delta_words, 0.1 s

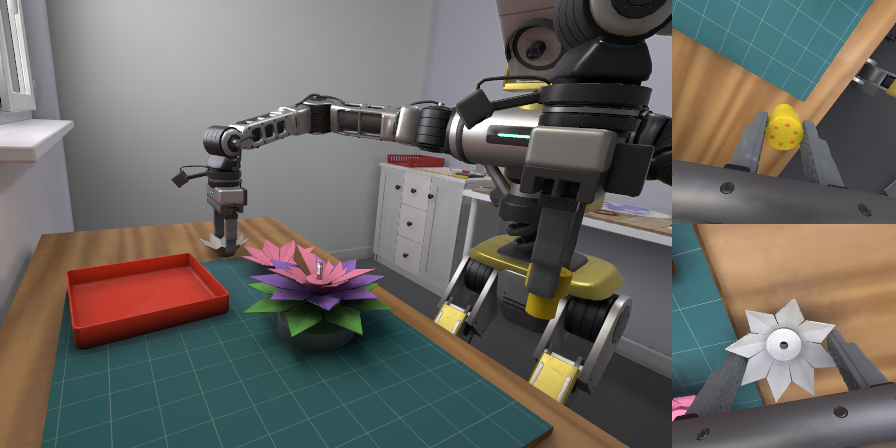R -222 263 766, 0 100 0, -52 0 86, 80. L 191 115 298, 0 100 0, 66 0 75, 32. Base. Camera 1057, 2 26 96, 100 -7 0

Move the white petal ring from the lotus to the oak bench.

R down 2 tipaway 0 close 2 L up 1 close 31 B500500500
